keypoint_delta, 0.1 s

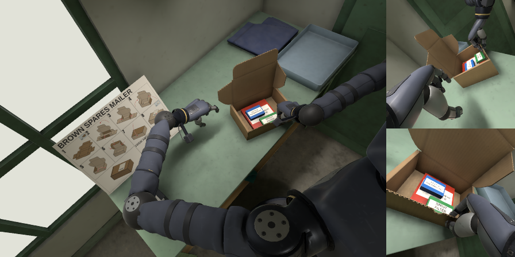R 245 862 515, -4 100 2, -22 -3 98, 0, tips 14 42 123, 16 53 126, 6 44 67, -10 40 61, -21 40 55. L -45 792 512, 32 92 23, -74 39 -54, 41, tips 15 -8 124, 15 -85 125, 6 -44 74, -10 -40 66, -22 -39 59. Camera 1712, -12 86 50, 99 14 0

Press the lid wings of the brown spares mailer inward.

R501517501504500493502500501t507538475i510457470m500500498r500500498l500500499 L487504522511495511499494508t500500500i500500500m500500500r500500500l500500500
